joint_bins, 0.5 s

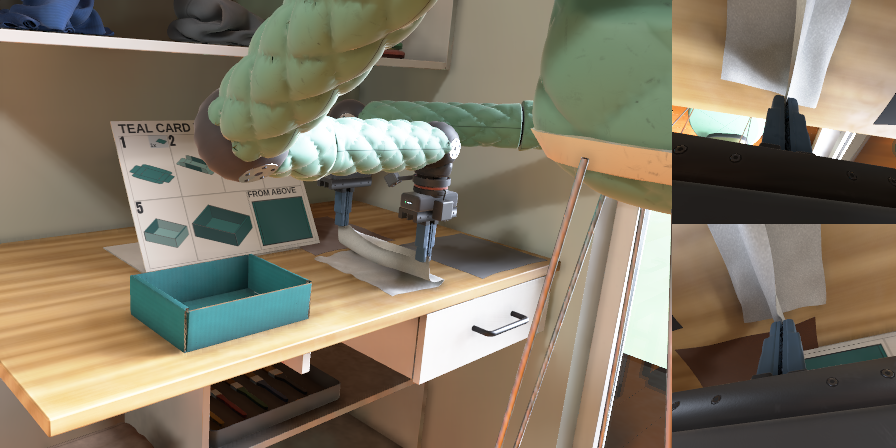R joints 39 47 -52 91 57 -87 -138, 773 -377 882, 0 0 -100, 16 99 0, 1. L joints 55 -7 -92 81 54 -87 80, 552 -358 865, 0 0 -100, -16 -99 0, 2. Torso joints 885. Base. Camera -83 670 1221, 62 -74 -25, -75 -65 7

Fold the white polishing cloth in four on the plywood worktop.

127 118 124 121 120 133 133 1 125 134 126 129 126 133 122 0 128 128 128 128
